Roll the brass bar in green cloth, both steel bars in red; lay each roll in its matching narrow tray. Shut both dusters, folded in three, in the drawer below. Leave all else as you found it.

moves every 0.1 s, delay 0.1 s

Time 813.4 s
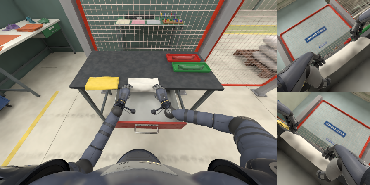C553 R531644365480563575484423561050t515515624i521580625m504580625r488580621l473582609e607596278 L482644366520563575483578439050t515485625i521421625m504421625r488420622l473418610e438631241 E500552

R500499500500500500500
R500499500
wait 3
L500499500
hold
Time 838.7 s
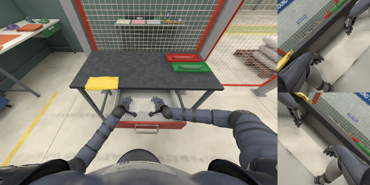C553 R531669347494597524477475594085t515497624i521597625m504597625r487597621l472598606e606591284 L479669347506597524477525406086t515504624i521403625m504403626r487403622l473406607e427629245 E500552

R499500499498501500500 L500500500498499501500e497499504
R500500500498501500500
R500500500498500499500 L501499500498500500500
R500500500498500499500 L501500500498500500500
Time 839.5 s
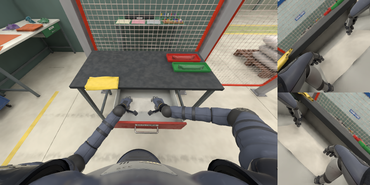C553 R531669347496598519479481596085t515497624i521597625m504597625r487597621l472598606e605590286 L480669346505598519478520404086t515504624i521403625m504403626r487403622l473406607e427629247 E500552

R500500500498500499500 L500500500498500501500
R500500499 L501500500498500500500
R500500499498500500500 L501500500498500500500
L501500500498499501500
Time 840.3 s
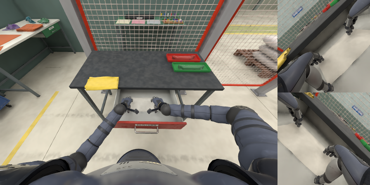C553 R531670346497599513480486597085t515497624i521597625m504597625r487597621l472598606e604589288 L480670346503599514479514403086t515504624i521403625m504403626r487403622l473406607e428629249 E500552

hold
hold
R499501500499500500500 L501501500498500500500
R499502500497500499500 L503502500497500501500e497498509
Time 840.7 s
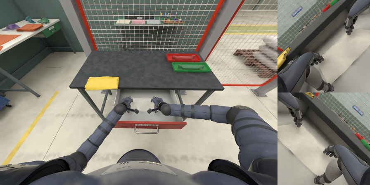C553 R531670346497599513479487597085t515497624i521597625m504597625r487597621l472598606e604589288 L480670346503599513479514403086t515504624i521403625m504403626r487403622l473406607e428629250 E500552

R499503501496500499500 L505502500496500501500e496496512
R500503503496500499500 L504502501496500501500e498496512
R500502504496500499500 L504502501497500501500e500498509
R500501504 L502502502497500500500e502499507
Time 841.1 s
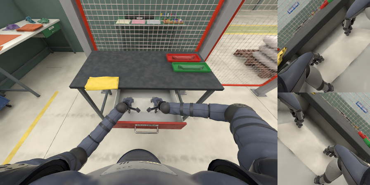C553 R531671347499600507479493598085t515497624i521597625m504597625r487597621l472598606e603588290 L482671346501600508479508403086t515504624i521403625m504403626r487403622l473406607e427628254 E500552

R500501504499500500500 L501501503498500500500
R500500504499500500500 L501500505
R499500504 L501500505
R500500504 L500500504
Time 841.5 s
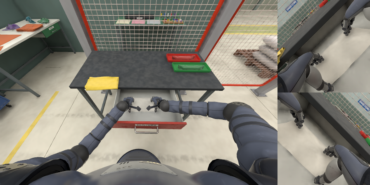C553 R531671349499600505479495598085t515497624i521597625m504597625r487597621l472598606e602587291 L483671348501600506479506402086t515504624i521403625m504403626r487403622l473406607e429627257 E500552

R500500504 L499500504
R500499504 L500499504
R500499505 L500499504e498498507
R500500505 L500500504e495497508
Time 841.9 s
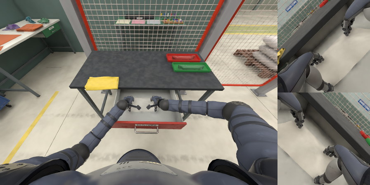C553 R531671350499600505479495598085t515497624i521597625m504597625r487597621l472598606e601587292 L483671350501600506479506402086t515504624i521403625m504403626r487403622l473406607e429627258 E500552

R500500503 L499500504
R500500502 L500500503
hold
hold
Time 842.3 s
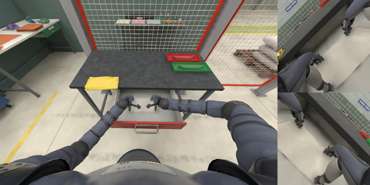C553 R531671352499600505479495598085t515497624i521597625m504597625r487597621l472598606e601587293 L483671351501600506479506402086t515504624i521403625m504403626r487403622l473406607e428626261 E500552

hold
R500498498 L500498498
R500497496e502496501 L500497496
R500497494 L499498493
R500499492 L500499492
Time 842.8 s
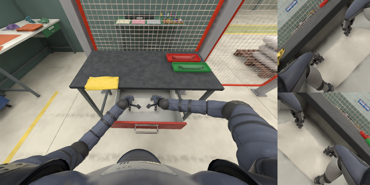C553 R531670351499600505479495598085t515497624i521597625m504597625r487597621l472598606e601586293 L483670350501600506479506402086t515504624i521403625m504403626r487403622l473406607e427626259 E500552

R500501491 L500501491
R500502492 L500502492
R500504494 L500504495
R500505497 L500505497
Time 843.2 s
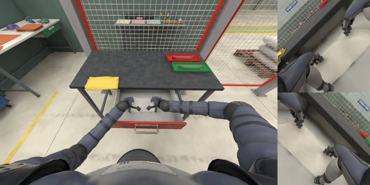C553 R531671347499600505479495598085t515497624i521597625m504597625r487597621l472598606e602587291 L482671347501600506479506402086t515504624i521403625m504403626r487403622l473406607e427627257 E500552

R500506499 L500506498
R499505500 L500505500
R499503501 L500503501
R500501503 L500501503
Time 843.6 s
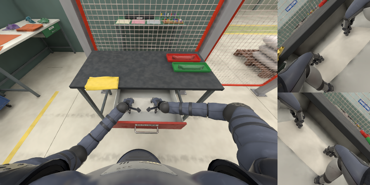C553 R531673347499600505479495598085t515497624i521597625m504597625r487597621l472598606e602588291 L483673346501600506479506402086t515504624i521403625m504403626r487403622l473406607e427627256 E500552

R500501504 L500501504
R500501505 L500501505t499498500
R500501505 L500501505
R500501505t500502501 L500501505t499497501
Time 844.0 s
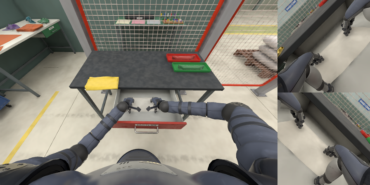C553 R531673349499600505479495598086t515495624i521597625m504597625r487597621l472598606e601588292 L483673348501600505479506402087t515505624i521403625m504403626r487403622l473406607e427627258 E500552

R501501504 L500501505
R501501504 L500501505t500496501
R501501505t500504501 L500501504t500495501
R500501505 L500501504t500495501i500502500r500505500l500501500
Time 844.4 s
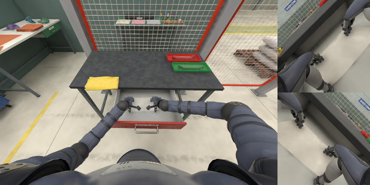C553 R531673350499600504479495598087t515494624i521597625m504597625r487597621l472598606e600588292 L483673350501600505479505402087t515505624i521403625m504403626r487403622l473406607e428627260 E500552

R500501505t500505501 L500501505t500491501i500504501m500502500
R500501505 L500501505t500489502i500506501m500503500
R500501505t500505501 L499502504t500490501i500504501
L499502503t500494501r500501500l499498499
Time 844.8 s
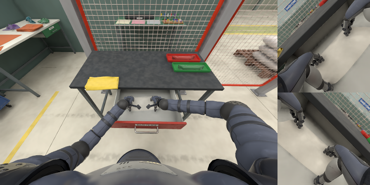C553 R531673352499600504479495598086t515495624i521597625m504597625r487597621l472598606e600588293 L483673351501600505479505402081t515501625i521406626m504404625r487408622l474410609e428626261 E500552

R500501502t500505500 Lt500497500i500499500
Lt500499500r500501500
Lt500500499i500498499m500499500
Lt500501500
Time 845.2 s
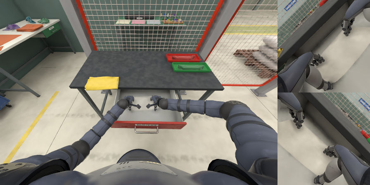C553 R531673353499600504479495598085t515497624i521597625m504597625r487597621l472598606e599588293 L483673352501600505479505402078t515500625i521408626m504406626r487408622l473411609e429626261 E500552

Lr500501500
L500501500m500501500r500502500l499498499
R500500501t500503501 L500500500500500500500m500501500
R500499500500500500500
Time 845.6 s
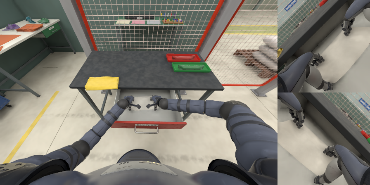C553 R531673353499600504479495598084t515498624i521597625m504597625r487597621l472598606e599588293 L483673352501600505479505402079t515500625i521406626m504405626r487410622l473412609e429626261 E500552

R500499500 L499499501t500501499
Rt500499500 L499499501
R500499501t500497499 L500499502
L500499503
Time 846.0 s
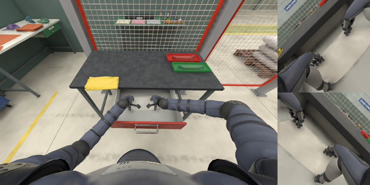C553 R531673353499600504479496598083t515499625i521597625m504597625r487597621l472598606e600587293 L483673352501600505479505402080t515501624i521406626m504406626r487411622l473413610e429626261 E500552

R499500502 L500500503t500499500r500501500
R499500503t500499500 L500500504l499497499
R500500503 L500500505
R500500503 L500500505i500501500m500501500e498497507
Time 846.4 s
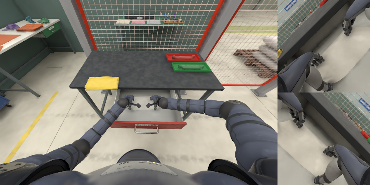C553 R531673354499600504479495598085t515497624i521597625m504597625r487597621l472598606e599587293 L483673354501600505479505402080t515501624i521406626m504406626r487411622l473413610e429626263 E500552

R500500503 L501500505e495495509
R500500503 L500500505r500501500e495495509
R500500502 L499500504e495496507
R500500501 Lt500499500
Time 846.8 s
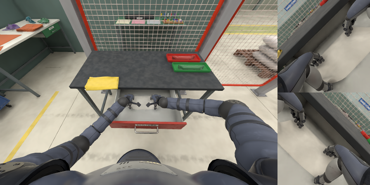C553 R531673355499600504479495598085t515497624i521597625m504597625r487597621l472598606e599587294 L483673356501600505479505402079t515501624i521407626m504407626r487412622l473413610e427624266 E500552

hold
Ll500498499
Lm500501500
Rt500496500i500504500m500504500r500504500l500503498 Ll499496499
R500500500499500500500t500491499i500509499m500509501r500506500l500507496 L500500500499500500500t500503500i500497500m500497500r500496500l499493498
R500500499498500500500r500506500 L500500500498500501500t500508500i500491500m500491500r500487501l499487495
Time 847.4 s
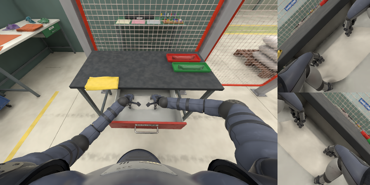C553 R531673355499600504479496598089t515495624i521599625m504599625r487599621l472599605e598587294 L482673356501600505479505402078t515500624i521407626m504407626r487412622l473412610e427624267 E500552

R500500500498500499500m500505500r500506500l500503499 L501500500498500501500t500512499i500491500m500487500r500483500l500489495
R500500500498500499500 L501500500498500500500i500493499l500492496
Rl500501500 L500500500i500496499r500493499l499493496
Rm500501500e500496503 Ll499494497
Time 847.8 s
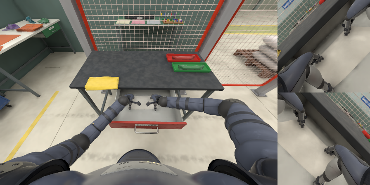C553 R531673355500600501479499598096t515488623i521606624m504606626r487606621l472604603e598586295 L483673356500600502479502402096t515511623i521397625m504395626r487396622l473402606e427623268 E500552

Ll499494497
hold
hold
hold
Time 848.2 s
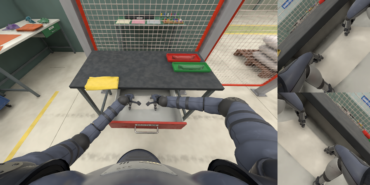C553 R531673355500600501479499598096t515488623i521606624m504607626r487607621l472604603e598585296 L483673356501600502479502402096t515512623i521395624m504394626r487394622l472396602e427623268 E500552

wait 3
R500498500 L500498500
R500495500 L500495499
R500493499501500500500 L500493499501500500500
R500492499502500500500 L500492499
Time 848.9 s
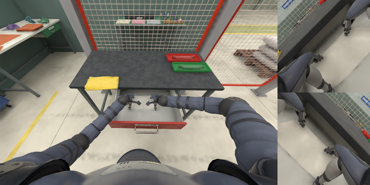C553 R531671355500600501479499598096t515488623i521606624m504607626r487607621l472604603e598585296 L483671356501600502479502402096t515512623i521395624m504394626r487394622l472396602e427623268 E500552

R500491498502500501500 L500491498501500500500
R500490497 L500490497502500500500
R500489496502500500500 L499489495502500500500
R500488495502500500500 L499489494502500499500
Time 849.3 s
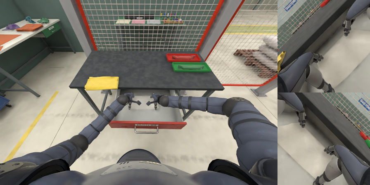C553 R531666354499600505479495598096t515488623i521606624m504607626r487607621l472604603e601583294 L482666355501600505479505402096t515512623i521395624m504394626r487394622l472396602e425623266 E500552

R500491494 L500491494
R500493496501500500500 L500493495501500500500
R500497498
hold
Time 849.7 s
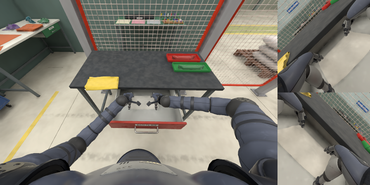C553 R531663352499600506479494598096t515488623i521606624m504607626r487607621l472604603e603583293 L482663353501600507479507402096t515512623i521395624m504394626r487394622l472396602e424624265 E500552

R500500499
hold
hold
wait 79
R500494499501500501500t500511501i500494501m500493500r500493500l500495503 L500494497501500500500t500490501i500509501m500506500r500506500l500505503
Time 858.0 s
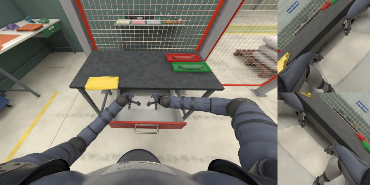C553 R531663352499600506479494598096t515488623i521606624m504607626r487607621l472604603e603583293 L482663353501600507479507402096t515512623i521395624m504394626r487394622l472396602e424624265 E500552

R499488497503500501500t500516501i500488501m500488500r500487500l500490505 L499488495502500499500t500484501i500514501m500512500r500511500l500509505
R498482495504500501500t500515501i500487501m500489500r500488500l500490505 L497483494504500499500i500514501r500511500
R496478494504500501500t500511500i500489500m500489500r500488500l500490504e506493498 L495479494505500499500t500488500i500511500m500511500r500511500l501509504
R494475496506500501500i500496500m500489500r500495500l500496502e505493499 L492475494506501499500t500494500i500504500m500511500r500511500l501508503
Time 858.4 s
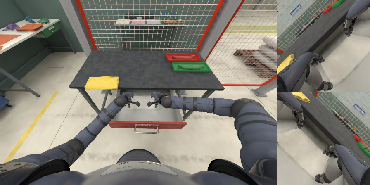C553 R530656350497599511480488597073t515504624i521591626m504594626r487593621l472593608e606581292 L481656351503599513479513403072t515496624i521410626m504406626r487406622l472405607e421624262 E500552

R491474496508499502500i500496500m500495500r500495500l500496501e505495498 L488473495508501498500i500503500m500505500r500504500l500503501
R486472496510498502500i500496500m500495500r500496500l500497501 L483470495510501498500i500502500m500505500r500504500l500504501
R481471497511498502500t500506500i500497500m500500499l500498500 L478468496511501498500t500495500m500499500
R476475497511498503500t500501500i500498500m500498500 L473474497511501497500t500499500m500502500
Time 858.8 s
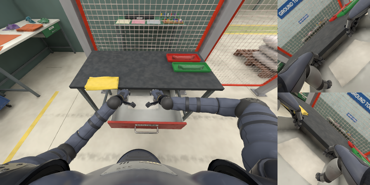C553 R524644349494596526478473594063t515509624i521586626m504587625r487587621l473586610e607580291 L474643349506596527478528406063t515492624i521414626m504413626r487413622l472412609e412623256 E500552

R473481498512498503500t500506500i500498500m500498500 L469481498511501497500t500495500i500502500e468490481
R467487500512498503500t500497500i500499500m500499500l499503499 L463487500511501497500t500502500i501500500e465487478
R461489502512497503500 L457491502512500497500e465484474
R455491503511497503500e467516513 L453493503512500497500e467482473
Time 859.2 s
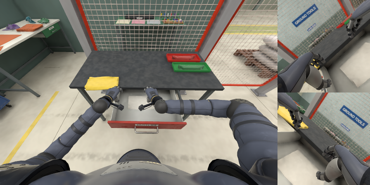C553 R509636350488590543476456587060t515510624i521585626m504585625r487586621l473585610e599586294 L458636350510589544479545413061t515490624i521415626m504414626r487414622l472412609e397617246 E500552

R451493504512497503500e462517513 L449495504512501497500
R451496505512497503500e460518510 L448497505511501497500
R453498506511498503500e460517508 L450499506511500497500
R454500507511498504500e460516506 L451501507511500497500
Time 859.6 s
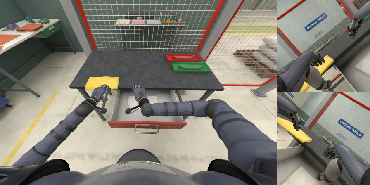C553 R490634352483582555475442578062t515508624i521585626m504586625r487586621l473585610e586592298 L439634352514581557480558421062t515491624i521415626m504414626r487414622l472412609e387610238 E500552

R455502508511497504500e460514503 L452502508511501497500
R455502509510497504500e459511502 L452503509511501497500
R456502510510497504500e458509501 L452505509510500498500
R459502511510497504500e460508499 L456506510510500498500
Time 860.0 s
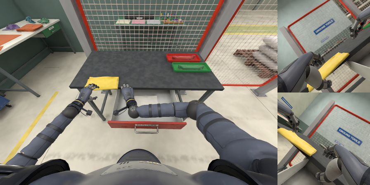C553 R469634357476571567476429567062t515508624i521585626m504586625r487586621l473585610e568598300 L417634356519570569482571432062t515491624i521415626m504414626r487414622l472412609e383606231 E500552

R463502512510497504500e462506497 L461506510510500497500
R470503512509498503500 L469506509509500497500
R476504511507499502500 L476506509507500498500
R480505510505499502500e474509489 L481508508505500499500
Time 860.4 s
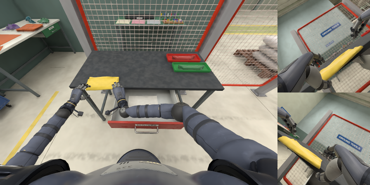C553 R452635363470558576478419554062t515508624i521585626m504586625r487586621l473585610e547601299 L400637361522558579485582444062t515491624i521415626m504414626r487414622l472412609e385608235 E500552

R483506509504500502500e477512486 L485510508504500499500
R489506507503500502500e481509489 L490509506504500499500
R493505506502500501500e487505493 L495506504
Re493502496 L499503502
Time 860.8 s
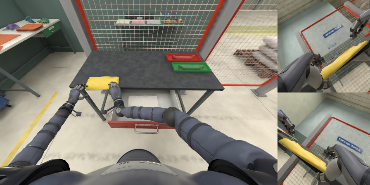C553 R447637366469554578480416550062t515508624i521585626m504586625r487586621l473585610e540604294 L395640364523553582486585449062t515491624i521415626m504414626r487414622l472412609e387610239 E500552

hold
hold
L500500500
L500500501501500500500
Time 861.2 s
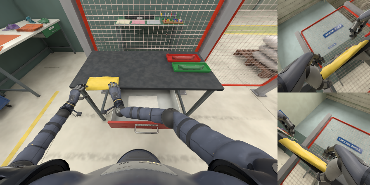C553 R446638366469554578480416550062t515508624i521585626m504586625r487586621l473585610e538605293 L395641364522553582486585449062t515491624i521415626m504414626r487414622l472412609e387610240 E500552

R500500502501500500500 L499501503502500500500
R500499503 L499502506503500499500
R500499504501500501500 L499503510504500499500
R500500504 L500503512505500499500
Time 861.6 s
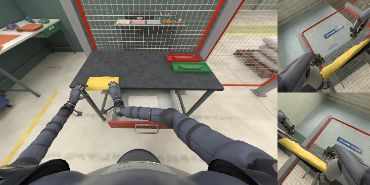C553 R446637368469553579480415549062t515508624i521585626m504586625r487586621l473585610e538605293 L394642367523549584487587453062t515491624i521415626m504414626r487414622l472412609e390612244 E500552

R500500504501500500500 L501501513505500499500
R501499504501500500500 L501500514504500499500
R500499504501500501500 L500500514503500499500
R500500504 L500500513503500499500
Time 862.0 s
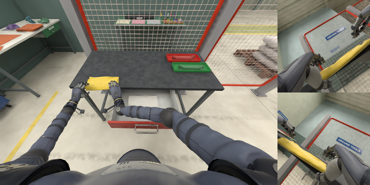C553 R446637369468551580481414548062t515508624i521585626m504586625r487586621l473585610e537604294 L394642372524544587488590458062t515491624i521415626m504414626r487414622l472412609e393613250 E500552

R500500503501500500500 L500499509
R501500503 L500497504501499499500
R501500503501500501500 L500494500501499499500
R501499503502500501500 L500492499501500500500
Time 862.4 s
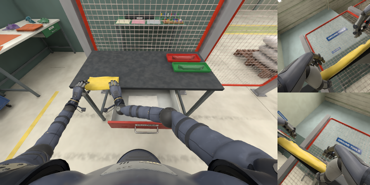C553 R446637371468550580481413546062t515508624i521585626m504586625r487586621l473585610e535604294 L394640376524541588490591461062t515491624i521415626m504414626r487414622l472412609e395614255 E500552

R500499503 L500493498
R500500503 L500494497
R500500502 L500494497
R500500502 L500494496
